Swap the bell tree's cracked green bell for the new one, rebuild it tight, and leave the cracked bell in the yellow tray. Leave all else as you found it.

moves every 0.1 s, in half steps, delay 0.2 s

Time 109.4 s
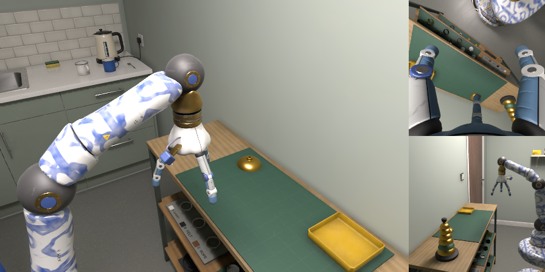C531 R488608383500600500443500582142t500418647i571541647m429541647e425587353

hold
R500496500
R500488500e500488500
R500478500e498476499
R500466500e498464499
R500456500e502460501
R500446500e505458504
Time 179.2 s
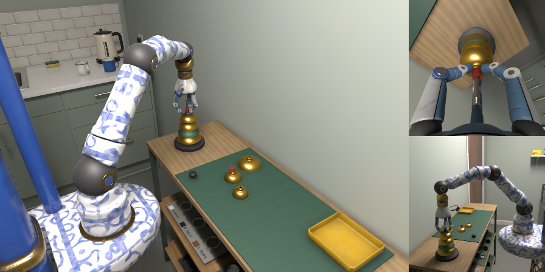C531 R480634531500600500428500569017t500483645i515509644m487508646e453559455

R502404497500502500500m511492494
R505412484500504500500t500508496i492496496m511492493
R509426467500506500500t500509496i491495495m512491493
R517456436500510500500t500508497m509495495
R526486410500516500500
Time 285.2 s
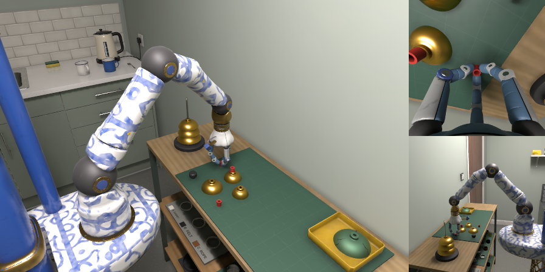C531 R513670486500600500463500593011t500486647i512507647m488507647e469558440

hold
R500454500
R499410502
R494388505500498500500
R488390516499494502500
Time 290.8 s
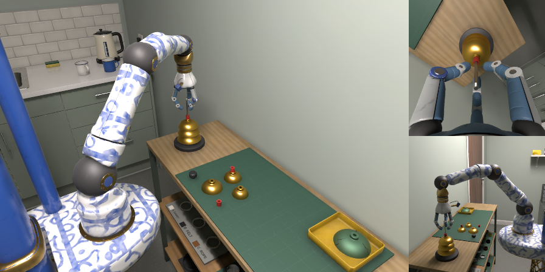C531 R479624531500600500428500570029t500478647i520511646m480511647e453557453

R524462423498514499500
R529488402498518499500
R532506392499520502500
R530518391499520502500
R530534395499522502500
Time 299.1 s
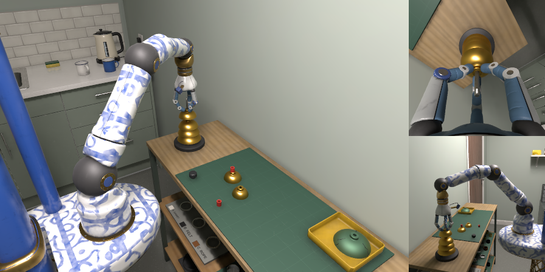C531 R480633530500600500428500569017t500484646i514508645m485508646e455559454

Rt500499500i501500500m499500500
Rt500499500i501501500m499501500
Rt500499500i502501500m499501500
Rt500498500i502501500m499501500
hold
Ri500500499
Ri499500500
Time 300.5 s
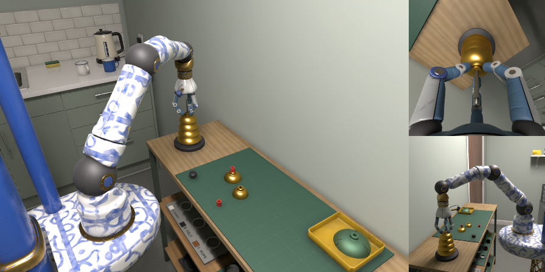C531 R480635530500600500428500569027t500478647i518511646m481511646e455559454

R500460500
R500424500
R501404498
R502406494500502500500
R510430465498508499500
R520458433498514499500
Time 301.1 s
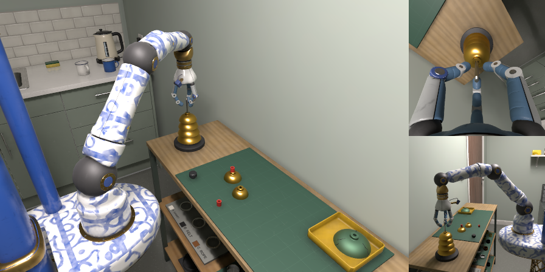C531 R480622530500600501428500569029t500478647i519511646m480511646e454558453

R526482407500520500500
R527496398499522502500
R528510397499520502500
R531520396499520502500t500501499i499500500m502499500
R529532400497524500500t500504499i497498499m503498499
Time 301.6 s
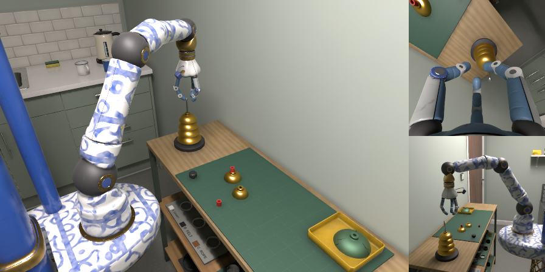C531 R485613511500600501439500579029t500478647i519511646m480511646e449546435

R526540403497528500500t500501500i499500500m501499500
R526548407498528499500t500503499i497498499m503498499
R527552406500524500500t500499501i501500501m500500501
R526554407500524500500
R524554409497524500500
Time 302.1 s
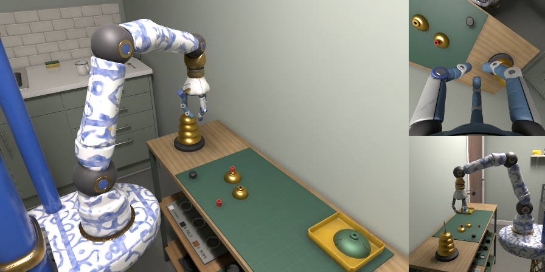C531 R492621488500600500456500590024t500480646i517510646m482510646e444541424

R526552410497524500500t500499500
R524554409500522500500
R524554409500522500500
R524552409498524499500
R526554407498524499500
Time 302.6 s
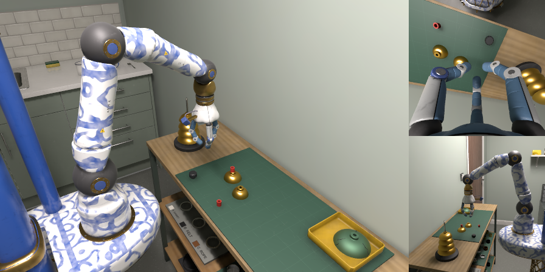C531 R499637462500600501478499598026t500479647i518510647m482510647e442539416

R524554409498524499500
R524552413498526499500
R522554422498526499500
R515570439500516500500
R511582458
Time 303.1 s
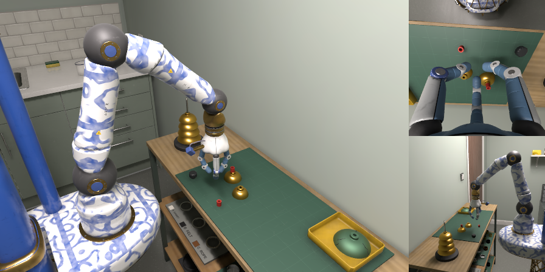C531 R506651438500600501501499600026t500479647i518510647m482510647e447540414

R505558479
R500520493498500499500
hold
hold
R500512500
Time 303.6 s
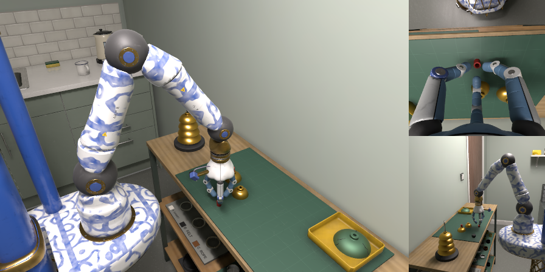C531 R508664431500600501505499600026t500479647i518510647m482510647e455542415

R496524499
R494528498
R497526500
R498516499
R500506500
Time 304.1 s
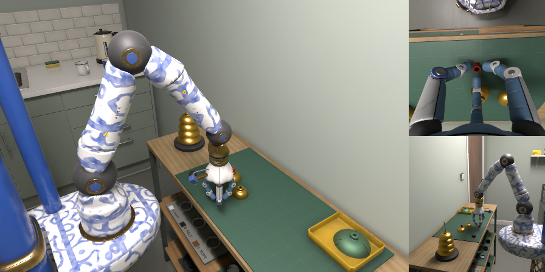C531 R507668431500600500505500600026t500479647i518510647m482510647e457543416

hold
Rt500504500i497499500m503499500
R500500500t500506500i495498500m505497500
Rt500506500
Rt500506500i495497500m505497500
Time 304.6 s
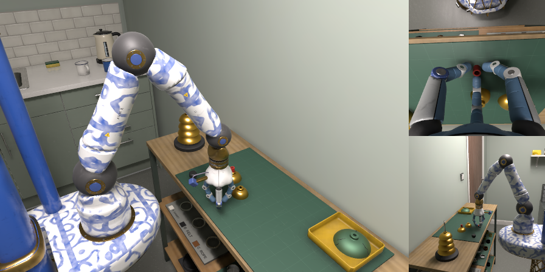C531 R507670431500600500505500600023t500481647i517510647m483510647e459544416

Rt500506500i495497500m505497500
Rt500501500i498498500m501499500
Rt500504498i495497497m505497497
Rt500507496i491495494m510495494
Rt500510495i489494493m512493493
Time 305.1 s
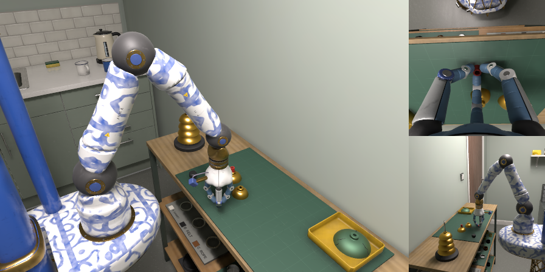C531 R507670431500600500505500600013t500486648i513507648m487507648e459544416

hold
hold
R500454500
R500408503
R495390516500498500500
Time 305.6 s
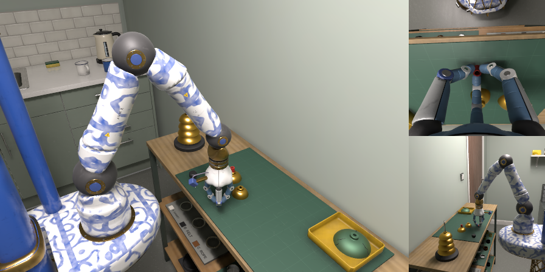C531 R507670431500600500505500600011t500487647i512507646m488506647e459544416

R491400536499492502500
R485418561499484502500
R479434583500478500500
R475442596500474500500
R475446598502474501500
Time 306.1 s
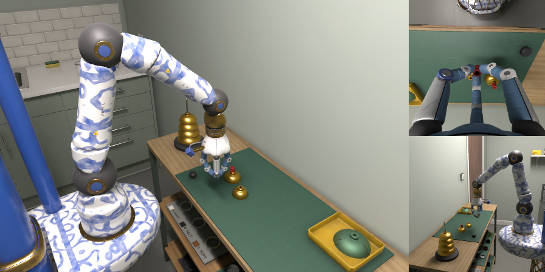C531 R505645440501600500498500600011t500487647i512507646m488506647e443538413

R474446600500476503500
R474446600500476503500
R475446598500474500500m512495493
R474446597502474501500
R474446597502476501500
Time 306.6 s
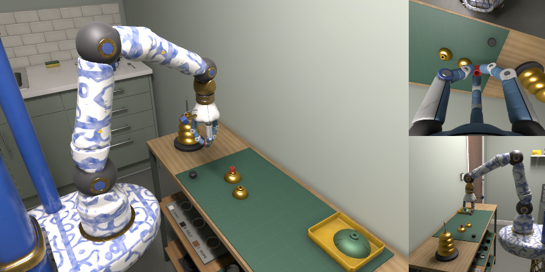C531 R497629468500600499473501596011t500487647i512507646m488506647e440538417

R475448598502476501500
R474448600500474500500
R474450600502472501500
R473458602503474500500
R473466604503474500500
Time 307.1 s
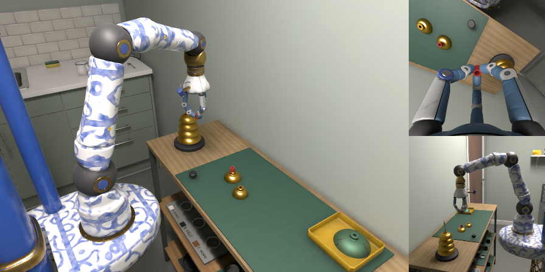C531 R491617491500600499454501589011t500487647i512507646m488507646e444541424

R473478609500476500500
R473488609500478500500
R473496609502478501500
R475504598503478500500
R483522567503484500500
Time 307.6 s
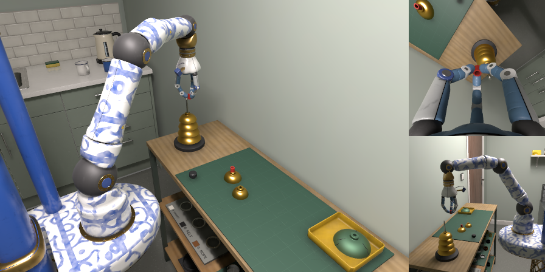C531 R483610518500600499435501576011t500487647i512507646m488507646e452549442

R491534536
R498530513
R499518504501498498500
R500512500m511495494
R501508498
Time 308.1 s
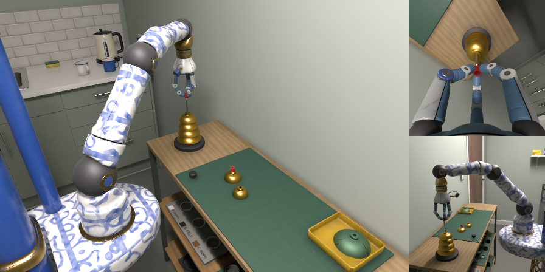C531 R480615531500600500428500570011t500487647i512507646m488507646e454558454

R501506498
R500502500
hold
hold
R500528500
R500554500
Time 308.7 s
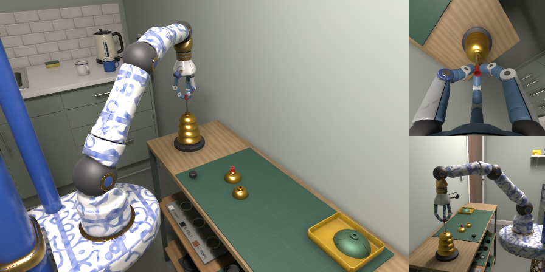C531 R480617531501600500428500569011t500487647i512507646m488507646e454558454

R500568500
R498564499
R498548499
R500528500t500507497i491496496m508496497
Rt500502499i497499499m503499499
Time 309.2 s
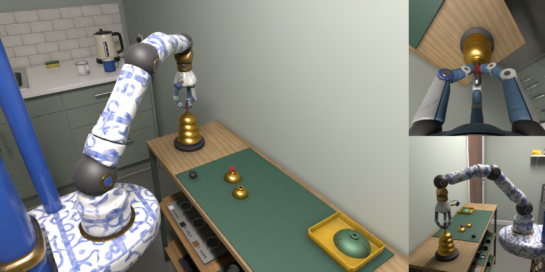C531 R480631531500600500428501569011t500487647i512507646m488507646e455559454

Rt500499500i501500500m499500500
R500502500t500498500i502500500m499500500
Rt500498500i502501500m499501500
Rt500498500i502501500m498501500
Rt500494500i505503500m495503500
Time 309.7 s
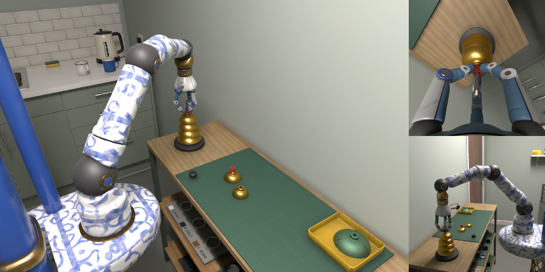C531 R480633531501600500428500569015t500485647i514508646m487507647e455559454

Rt500493500m495503500
hold
hold
Ri501501500m499501500
R500496500
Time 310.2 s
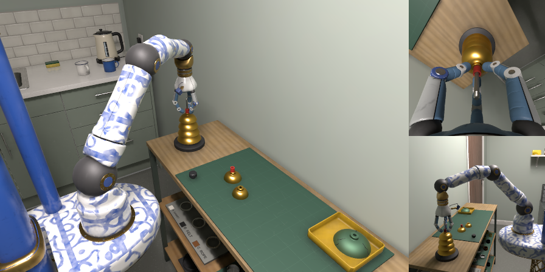C531 R480633531501600500428500569027t500478647i519510646m482510647e455559454

R500494500
hold
hold
hold
R500458500
R501418498
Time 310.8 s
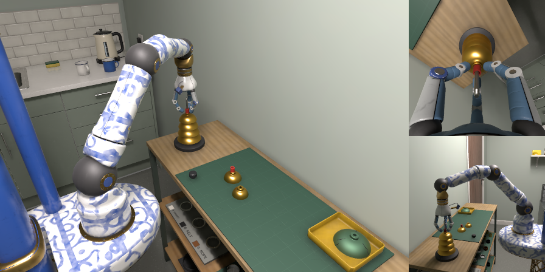C531 R480632531501600500428500569029t500477647i519511646m481511647e455559454

R503400492500502500500
R511412481499504502500
R531444454499512502500
R551478421500518500500
R561502403500520500500
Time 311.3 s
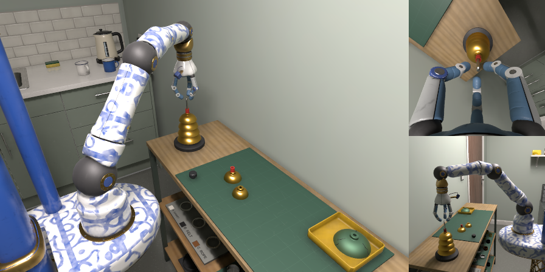C531 R481613528500600500430500571029t500477647i519511647m481511647e454556450

R561512403500520500500
R560526408499522502500
R558538411499524502500
R555550414497524500500
R551560421498524499500
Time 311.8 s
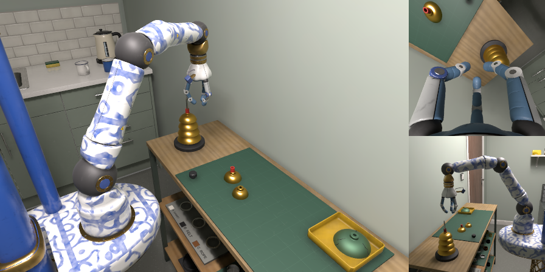C531 R497616505500600501444499583029t500477647i519511646m481511647e454547434

R549564422498522499500
R549566422500522500500
R551566423500522500500
R548566424498522499500
R547566425498524499500
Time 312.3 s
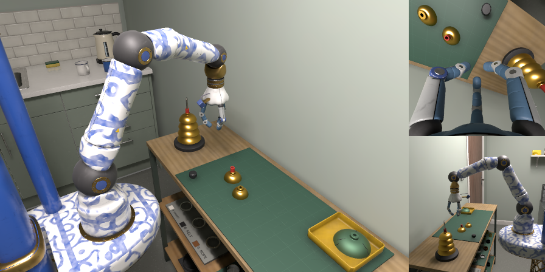C531 R511632484500600501463499593029t500477647i519511646m481511647e457546428

R545570429500524500500e522510497
R536582444500516500500e529516504
R523588465
R512560484500502497500
hold
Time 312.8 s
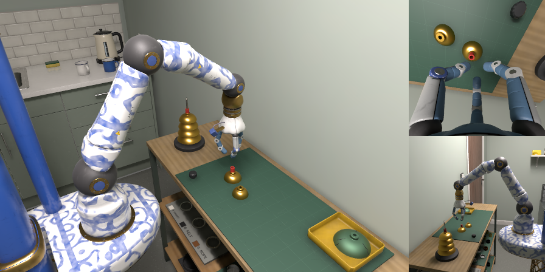C531 R522652467499600500480500598029t500477647i519511647m481511647e465550427

hold
R497498500500500500500
R500504500
R498530499
R497554500
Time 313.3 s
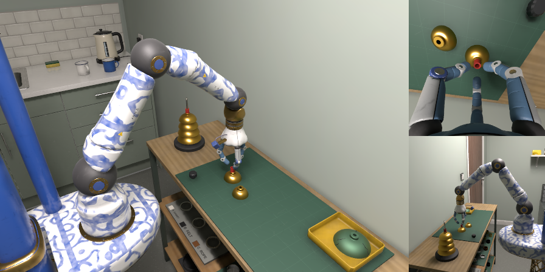C531 R522657466500600500480500598029t500477647i519511647m481511647e466551428

R499550502
R500530500
R498512499
hold
hold
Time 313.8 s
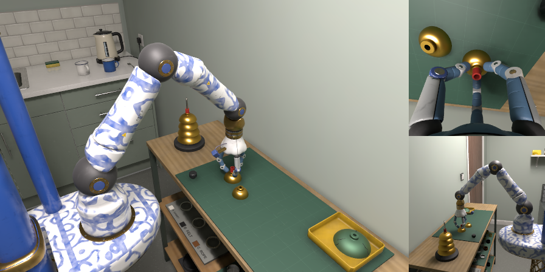C531 R522667466500600500480500598029t500477647i520511646m481511647e470554430

R500500500t500504500i498499500
R500498500t500506500i500500501
R500496500t500506500
Rt500502499i498499499m502498499
Rt500505497i492495496m508495497
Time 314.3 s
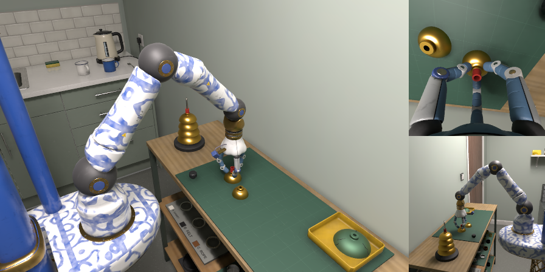C531 R522666466500600500480500598026t500482647i519511647m481511647e469554430

R500500500t500505497i492495496
Rt500506498i492495497m508496497
Rt500506498i493496497m507496497
Ri493496497
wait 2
R500496500
R500484500
R499446502
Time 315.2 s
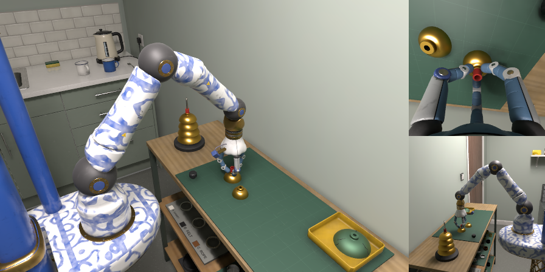C531 R522666466500600500480500598018t500484646i515509645m485509645e469553430

R495408506500498500500
R484396525500492500500
R471404546500486500500t500507497i491495496m509495496
R460414565499482502500t500508496i490494495m510494495
R455420571499480502500t500509495i489494494m511494494
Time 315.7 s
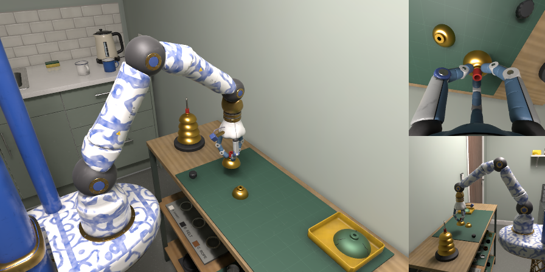C531 R520648469500600500477500597018t500484646i515509645m485509645e463548427

R453422575500478500500
R453424575500478500500t500508496
R451424573499478502500
R453426575500478503500
R452428576502476501500
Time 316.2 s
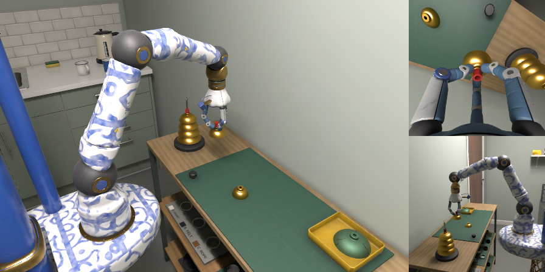C531 R507625489501600500457501590017t500485645i515509645m485508645e454545430

R451432578500476500500
R446444584500478500500
R443458592502478501500
R440476595502478501500
R439488594500480500500
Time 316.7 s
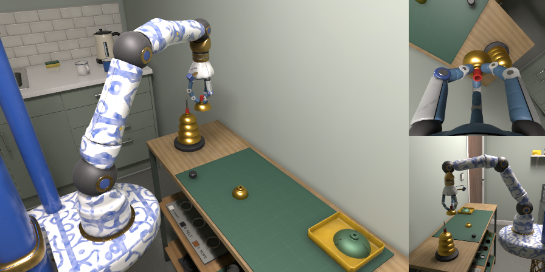C531 R493609511500600500440500580017t500485645i515509645m485508645e454549440

R443500588500482500500
R453510575502484501500
R471528543502490501500
R488542516
R499530502
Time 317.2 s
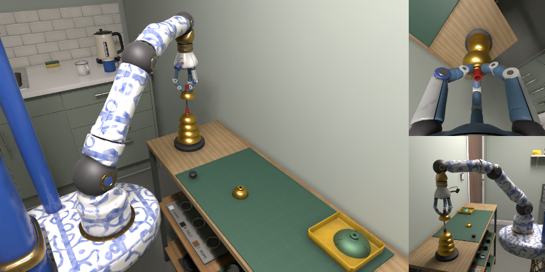C531 R480610530500600500429500570017t500485645i515509645m485508645e453557453

R501512498
hold
hold
R500498500
hold
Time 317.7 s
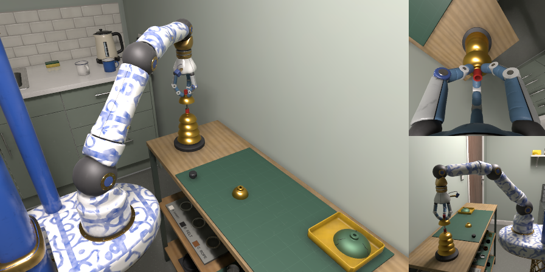C531 R480615530500600500428500570017t500485645i515509645m485508645e453558454

R500502500
R501506498
R503510500
R500510500
R500506500
hold
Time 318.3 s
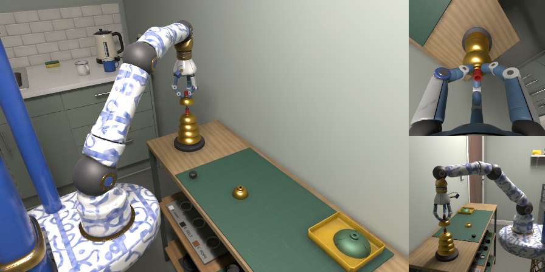C531 R480616531500600500428500570017t500485645i515509645m485508645e454558454

hold
R500506500
R500512500
R500516500
R500518500i489493494
R500532497
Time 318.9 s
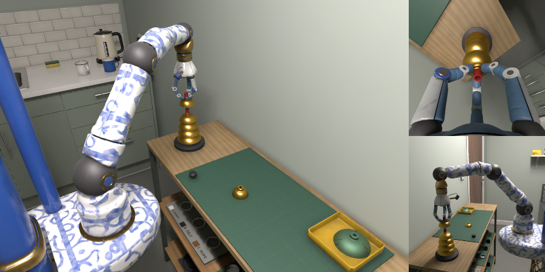C531 R480618531500600500428500570017t500485645i515509645m485508645e454558454

R498544499
R500540500
R500526500t500506498i492495496m508495496
Rt500502499i497498499m503498499
R498502499t500499500i501500500m499500500
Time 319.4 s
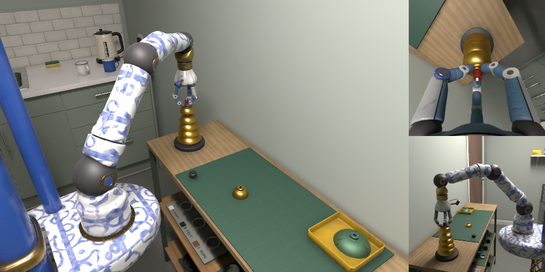C531 R480628531500600500428500570017t500485645i515508645m485508645e455558454

Ri501501500m499501500
R500500500t500499500i501501500m499501500
Rt500499500i502501500m499501500
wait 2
Rt500497500m499501500
R500496500t500496500i501501500
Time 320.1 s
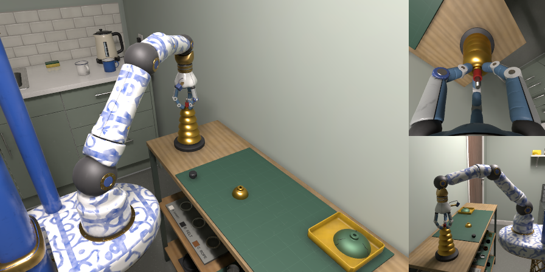C531 R480629531500600500428500570023t500482646i518510646m483510646e455558454

R500494500i501501501m498501501
hold
hold
hold
R500456500
R504418495
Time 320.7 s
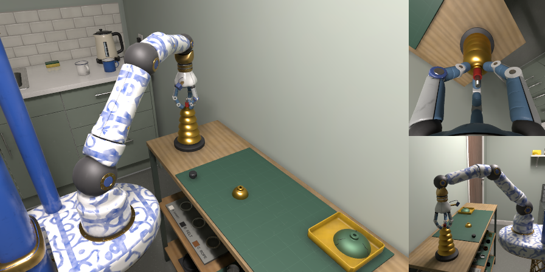C531 R480628531500600500428500570028t500478646i519511647m481511647e455558454

R512414474500506500500
R526440447500512500500
R542468422500518500500
R550492405500522500500
R553510397498522499500
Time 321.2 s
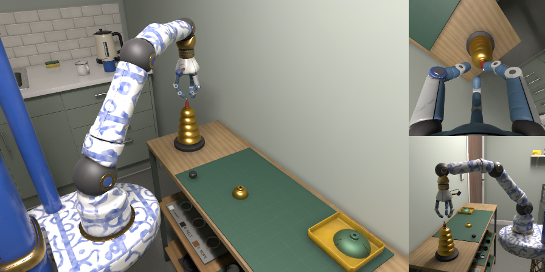C531 R484612524500600501432500574028t500478646i519511647m481511647e453555450

R553520397497520500500
R553532400499524502500
R550542405500528500500
R548548407498528499500
R546552410497526500500
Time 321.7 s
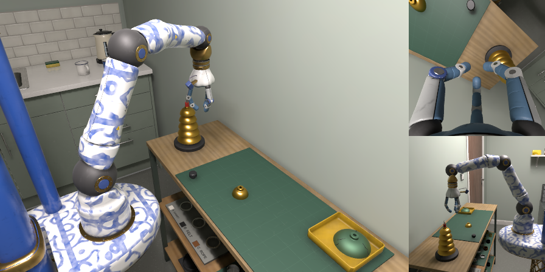C531 R497618498500600501449499586028t500478646i519511647m481511647e452545433

R548556411499526502500
R549556409500524500500
R546554410498524499500
R547556408498524499500
R548556411498524499500
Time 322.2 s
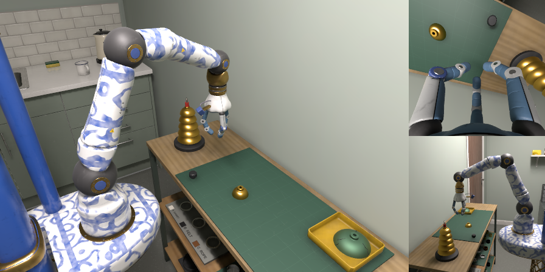C531 R511633472500600500473500596028t500478646i519511647m481511647e453543423

R548556411500524500500
R545554414498526499500
R543558417498526499500
R532574436500518497500
R522584457501510498500
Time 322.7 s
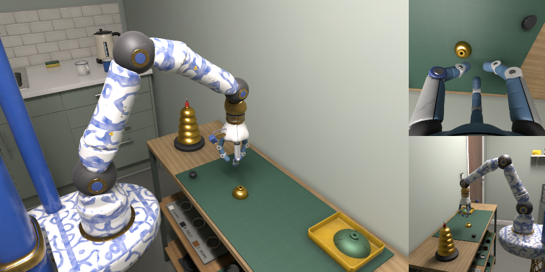C531 R523648449499600500495500600028t500478646i519511647m481511647e460545420

R511558478
R503522492
R498502499498500499500
R499498502
hold
